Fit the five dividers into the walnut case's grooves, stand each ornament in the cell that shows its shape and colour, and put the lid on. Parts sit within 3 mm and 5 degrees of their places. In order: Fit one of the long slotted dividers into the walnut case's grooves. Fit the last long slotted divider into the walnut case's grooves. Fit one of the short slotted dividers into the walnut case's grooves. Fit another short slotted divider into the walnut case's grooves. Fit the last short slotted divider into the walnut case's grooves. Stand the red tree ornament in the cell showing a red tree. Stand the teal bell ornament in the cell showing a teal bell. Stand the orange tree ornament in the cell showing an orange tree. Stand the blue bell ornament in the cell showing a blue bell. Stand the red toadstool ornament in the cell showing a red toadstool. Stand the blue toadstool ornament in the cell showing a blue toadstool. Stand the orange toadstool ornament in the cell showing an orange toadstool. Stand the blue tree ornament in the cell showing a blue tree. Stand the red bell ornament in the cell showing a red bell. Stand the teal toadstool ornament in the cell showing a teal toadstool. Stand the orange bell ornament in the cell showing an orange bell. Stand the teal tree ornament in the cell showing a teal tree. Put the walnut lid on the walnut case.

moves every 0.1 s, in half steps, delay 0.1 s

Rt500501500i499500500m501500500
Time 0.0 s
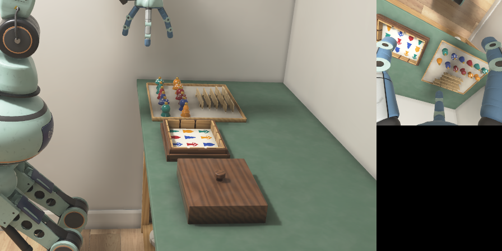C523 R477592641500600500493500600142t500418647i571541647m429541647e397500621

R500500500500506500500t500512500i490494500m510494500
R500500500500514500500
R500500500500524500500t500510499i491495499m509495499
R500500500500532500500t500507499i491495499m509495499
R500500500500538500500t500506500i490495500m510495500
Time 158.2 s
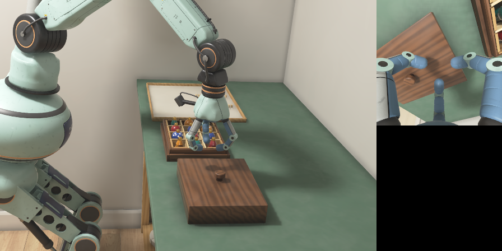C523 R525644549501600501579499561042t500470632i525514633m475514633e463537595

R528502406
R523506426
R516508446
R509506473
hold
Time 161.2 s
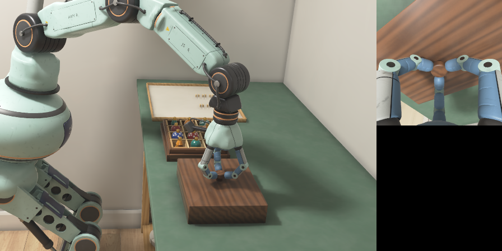C523 R532652529501600500579500561022t500481632i516509632m484509632e468559581

R500468500t500514491i479488484m521489484
R499442506t500512492i482490487m518491487
R497416515
R491422543t500513490i480489484m520489484
R486446575t500515489i478488482m521488482
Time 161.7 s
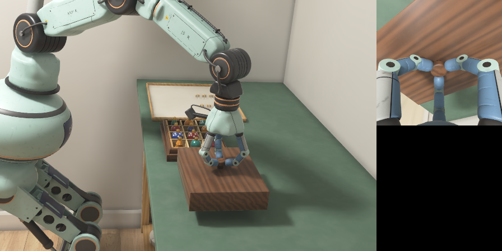C523 R531641531501600500579500561021t500481633i516509633m484509633e466552583

R481472599i477488481m522488481
R480488607
R480496610
R478496611
R477496610
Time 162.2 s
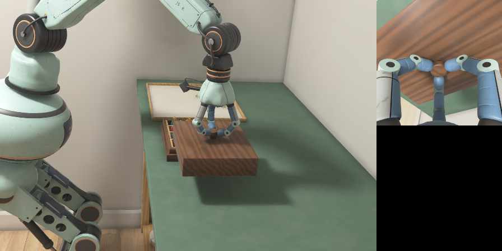C523 R527634556501600499579500561021t500481633i516509633m484509633e461533599

R479498609
R480498607
R480498610
R479498609
R479498606
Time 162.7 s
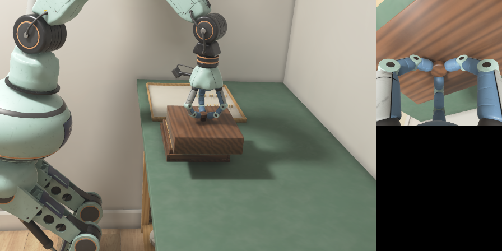C523 R521634586501600499579500561021t500481633i516509633m484509633e455522615

R482500593
R486506572
R492506545
hold
hold
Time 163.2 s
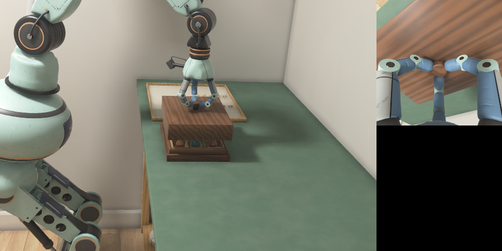C523 R517635608501600499579500561021t500481633i516509633m484509633e451517624

hold
R500498500
R500500500
R500516500
R500530500
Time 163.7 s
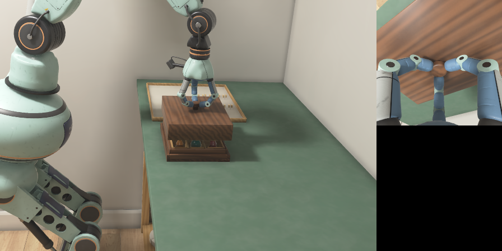C523 R517636608501600500579499561021t500481633i516509633m484509633e451517624

R500534500501498502500
R500528500
R498522501
R498518501
R500518500
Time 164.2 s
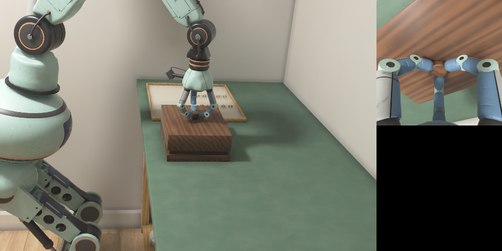C523 R517644608500600500579500562021t500481633i516509633m484509633e455521623

R500516500
R500508500
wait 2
R500504500t500508495i488493492m513494492
Rt500500499i499500500m501500500
Rt500498500i502501500m498501500
Rt500496500i504502500m496502500
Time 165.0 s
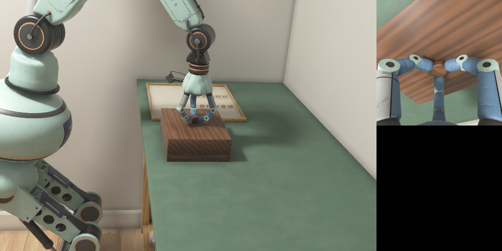C523 R517647608500600500579499561022t500480632i516509633m484509633e457522622

Rt500490501i510506500m490506500
Rt500490501
Rt500495500i505503500m495504500
hold
R500488500
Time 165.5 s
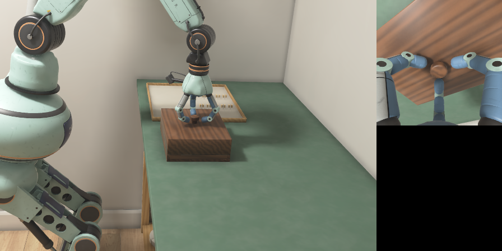C523 R517647608500600500579500561043t500470633i525515633m475515633e457523622

R500470500t500501500
R500446500
R497426500
R494412499
R489408499
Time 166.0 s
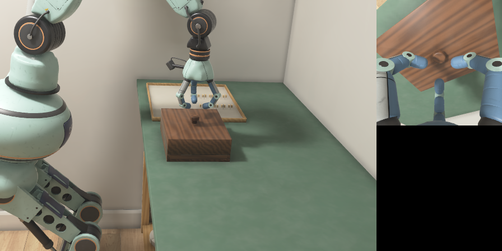C523 R517634608501600500579499561042t500471633i525515633m475515633e451518624

R480414498
R466424496
R451446493
R437474491
R434492491
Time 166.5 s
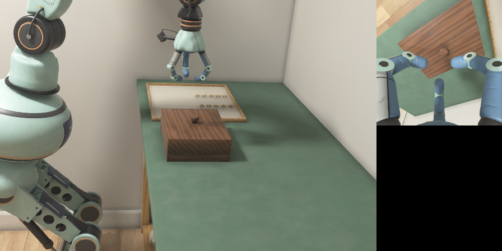C523 R509615607501600500579499561042t500471633i525515633m475515633e436508626

R444498493
R463500496
hold
hold
R500500500
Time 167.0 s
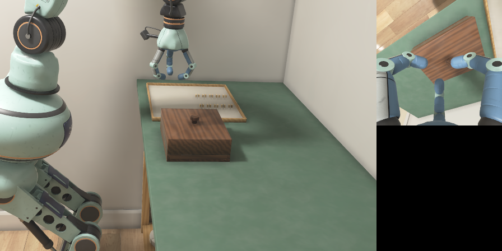C523 R497614606501600500579499562042t500471633i525515633m475515633e427505628

hold
R500500500
hold
hold
hold
hold
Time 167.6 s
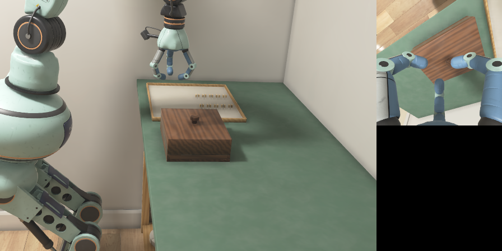C523 R497614606500600500579500561042t500471633i525515633m475515633e427505628

hold
hold
hold
hold
hold
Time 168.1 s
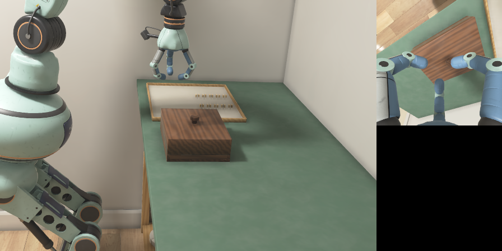C523 R497614606500600500579500561042t500471633i525515633m475515633e427505628

done
